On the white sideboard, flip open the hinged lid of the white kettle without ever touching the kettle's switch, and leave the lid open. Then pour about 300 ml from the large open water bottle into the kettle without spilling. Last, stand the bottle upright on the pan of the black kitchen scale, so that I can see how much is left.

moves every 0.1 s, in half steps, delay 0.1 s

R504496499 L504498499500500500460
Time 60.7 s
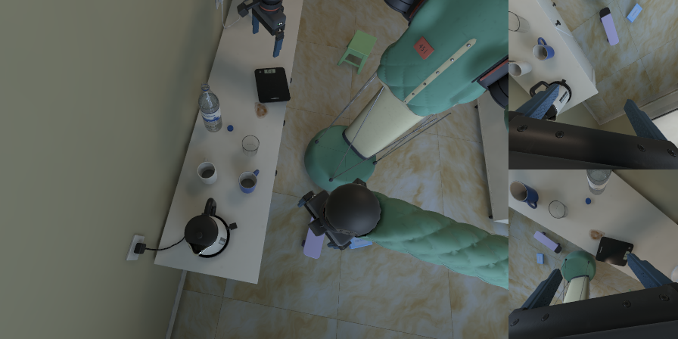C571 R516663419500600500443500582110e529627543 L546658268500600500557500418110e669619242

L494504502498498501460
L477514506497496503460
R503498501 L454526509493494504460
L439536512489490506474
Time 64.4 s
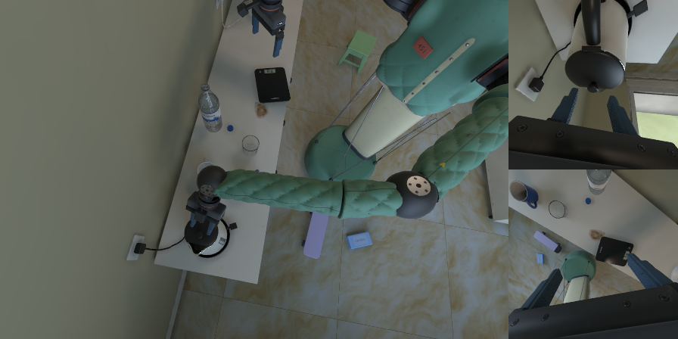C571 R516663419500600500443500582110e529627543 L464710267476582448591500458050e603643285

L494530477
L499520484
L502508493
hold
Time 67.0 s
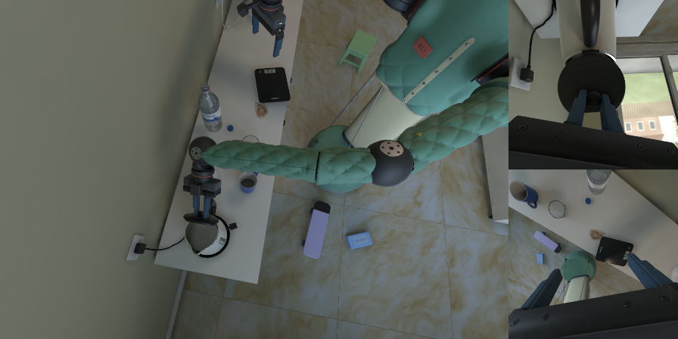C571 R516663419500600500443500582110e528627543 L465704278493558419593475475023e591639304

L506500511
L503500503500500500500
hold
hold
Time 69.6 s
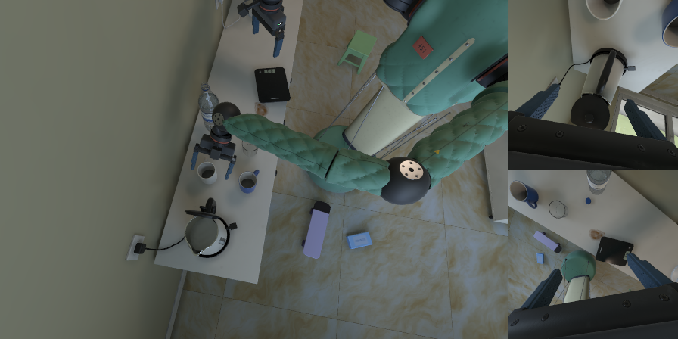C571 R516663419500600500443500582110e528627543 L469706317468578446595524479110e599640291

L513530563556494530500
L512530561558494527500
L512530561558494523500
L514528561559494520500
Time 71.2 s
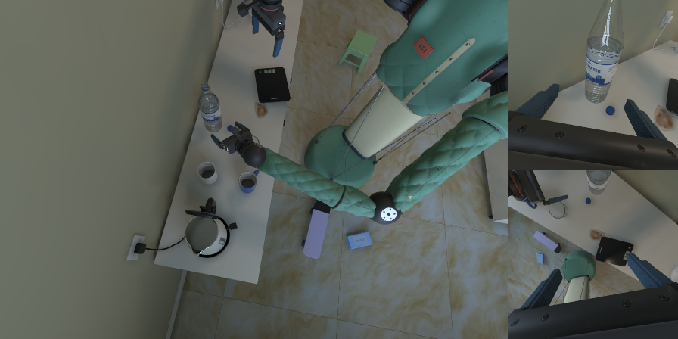C571 R516663419500600500443500582110e529627543 L477733375444541572581508558110e627715291

L490530533
L495514516
hold
hold
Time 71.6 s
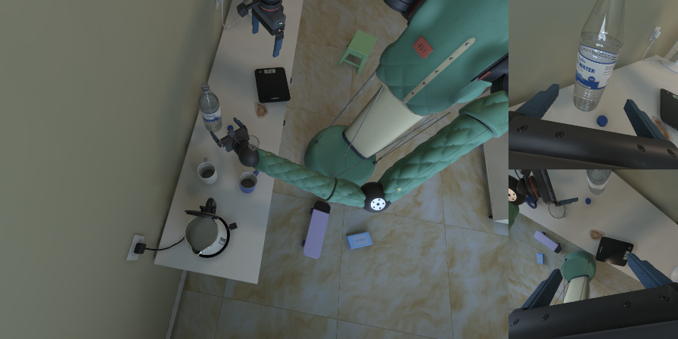C571 R515663419500600500443500582110e528627543 L475740382447534577582500557110e626722301

hold
L502496499
L500496500
L498496501
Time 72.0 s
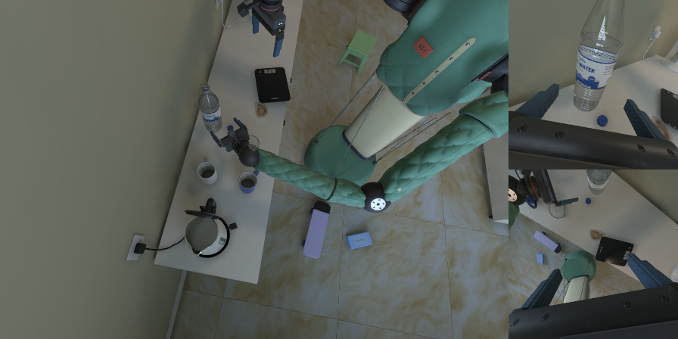C571 R516663419500600500443500582110e528627543 L475740382446534577582500557110e626722301

hold
hold
hold
L495498510
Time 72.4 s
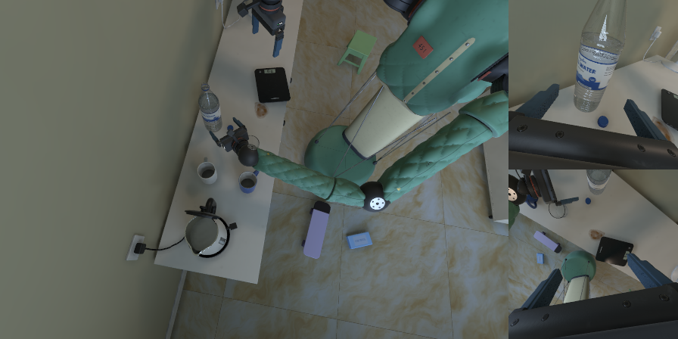C571 R515663419500600500443500582110e528627543 L474740382446534577582500557110e625722301

L485502524
L477506537
L470508548
L464508556
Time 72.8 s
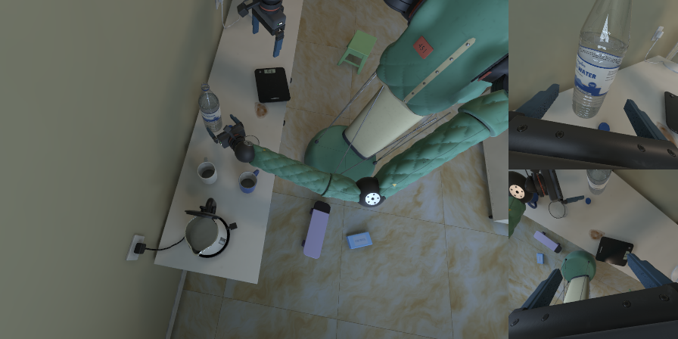C571 R516663419500600500443500582110e528627543 L471741387447534577582500557110e621722306

L461506559
L463502554
L470500548
L479500537
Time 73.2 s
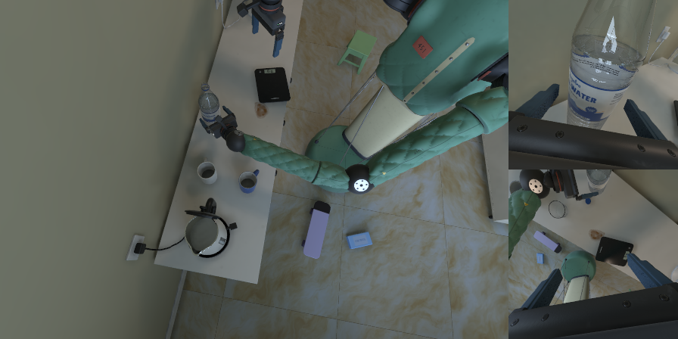C571 R515663419500600500443500582110e528627543 L462744399447534577582500557110e613720318

L487498523
L496496512
hold
L502496499
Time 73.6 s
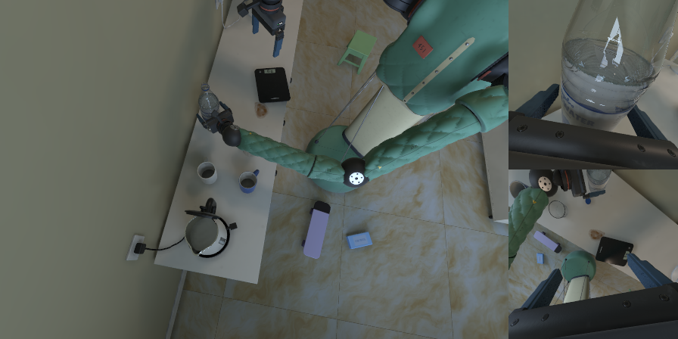C571 R516663419500600500443500582110e528627542 L458744405447534577582500557110e609719324

hold
L503494501500500500460
L504496499500500500460
L504496499500500500460
hold
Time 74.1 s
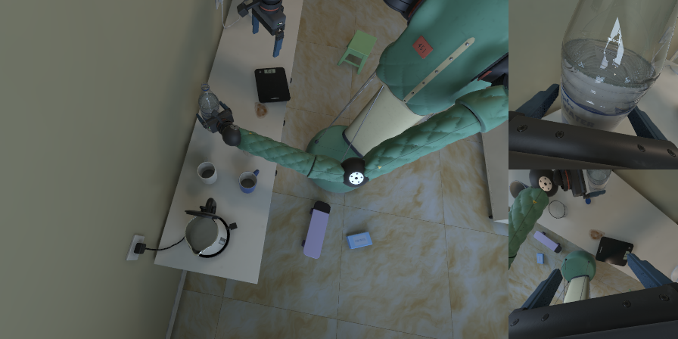C571 R516663419500600500443500582110e528627543 L458744406447534577582500557110e608719324

L504494499500500500460
L504494499500500500490
L504492499500500500490
L504480499500500500490
L504464499
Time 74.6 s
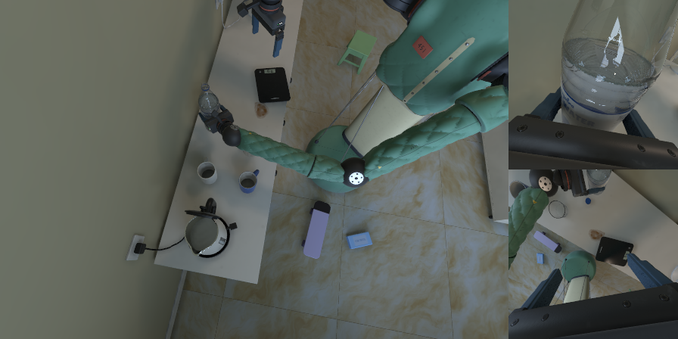C571 R515663419500600500443500582110e528627543 L458744405447534577582500557085e608719324

L503446501
L504434501
L506440498
L505456496
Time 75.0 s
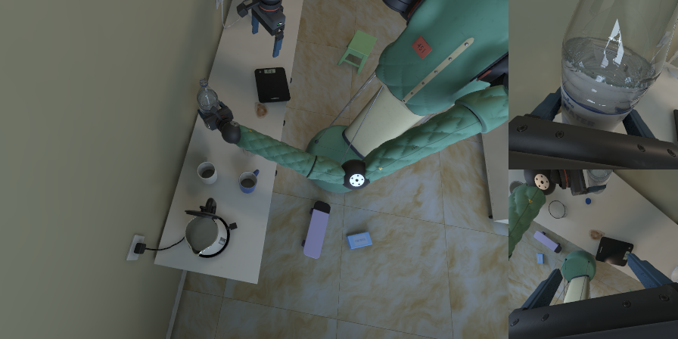C571 R515663419500600500443500582110e528627543 L458737406447535577582499557085e607715320

L503474497
hold
hold
hold
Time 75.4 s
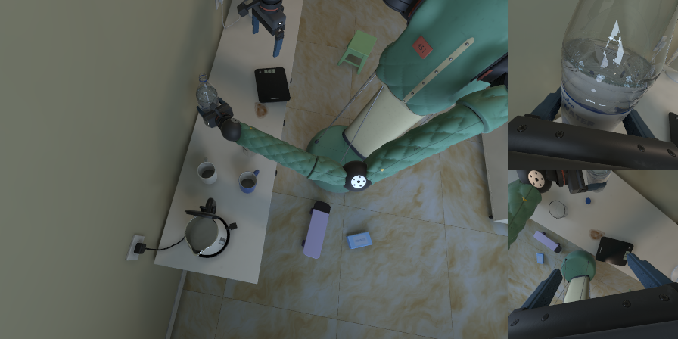C571 R516663419500600500443500582110e528627543 L458732405447535577582500557085e607713318

hold
hold
L506490500
L508490499
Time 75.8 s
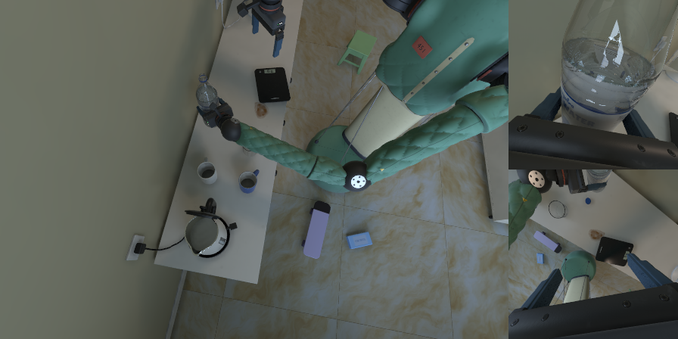C571 R515663419500600500443500582110e528627543 L458732405447535577582500557085e607713318

L506490498501500502500
hold
hold
hold
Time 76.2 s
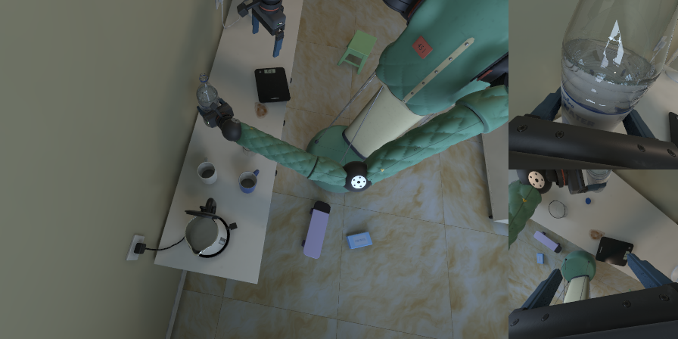C571 R515663419500600500443500582110e528627543 L458732405447535577582500557085e607713318

L511484482503498501500
L517476463503494501500e511506488
L525470441501492502500e519504468
L531464429501490502500e527498453
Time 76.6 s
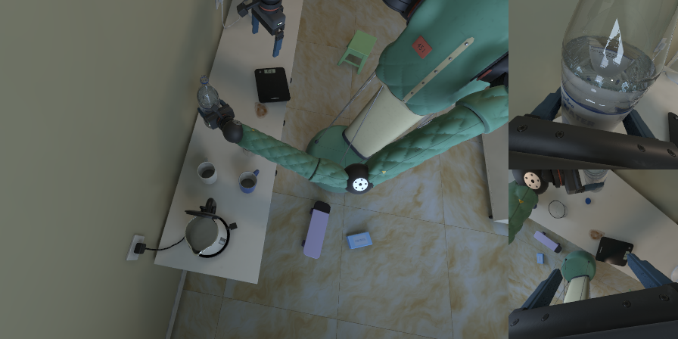C571 R515663419500600500443500582110e528626543 L459731403446534577582500558085e609714315

L535460410500486500500e534492438
L539454396500482500500e543488427
L543452389501480502500e547484421
L545448382501478502500e553480419
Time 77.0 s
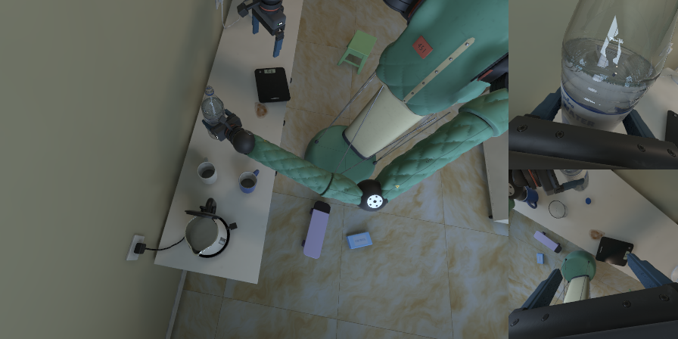C571 R516663419500600500443500582110e528626543 L465725386439535571576500565085e619712298

L545448382501476502500
L545450382501474502500
L546450386500474500500
L545448382500474500500
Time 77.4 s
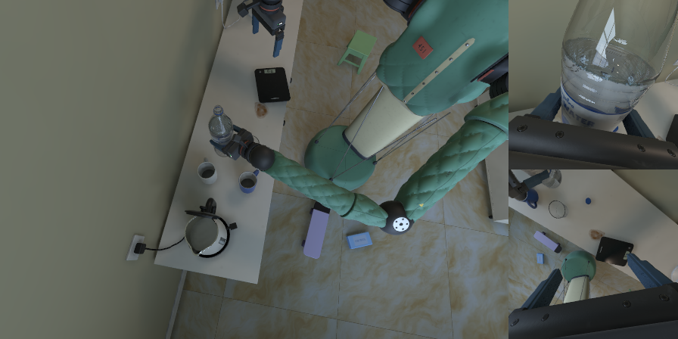C571 R516663419500600500443500582110e529627543 L474715360427534559563500578085e634706278

L543450382501474502500
L543452382503472501500
L545452382503470501500
L545450377501470502500
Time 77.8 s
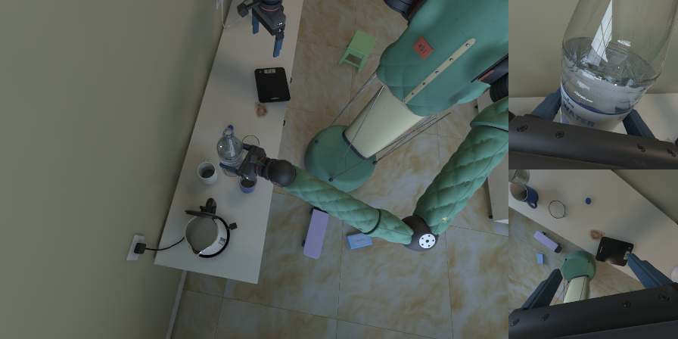C571 R516663419500600500443500582110e529627543 L485705331416535541543500590085e649704265

L543456376498470501500
L539462371498470501500e545496477
L535472372493472498500
L531480365485472492500
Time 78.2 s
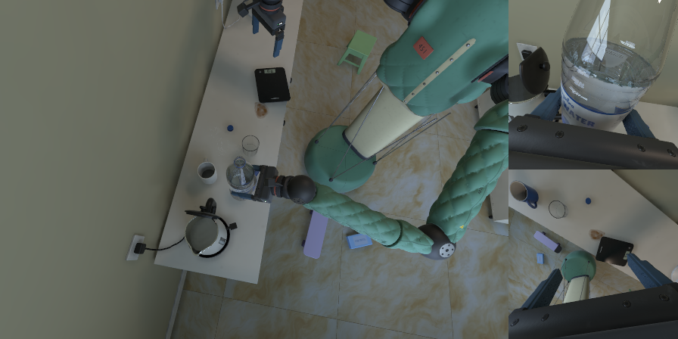C571 R516663419500600500443500582110e529627543 L494697304409535520522501598085e663705259

L524490363480470490500
L517502361478472491500e508478485
L508514365475474489500e497478491
L501526365471474489500e484484497
